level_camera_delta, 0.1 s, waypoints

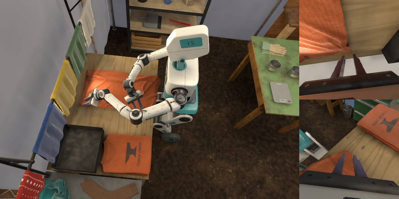R 4 1446 631, 35 82 -46, -86 8 -50, 31. L -427 1433 693, -69 72 6, -9 0 -100, 32. Base. Camera 2304, 5 89 45, 100 -6 0

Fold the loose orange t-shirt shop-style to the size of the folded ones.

R500501498 L497503501501500499500 B500500500
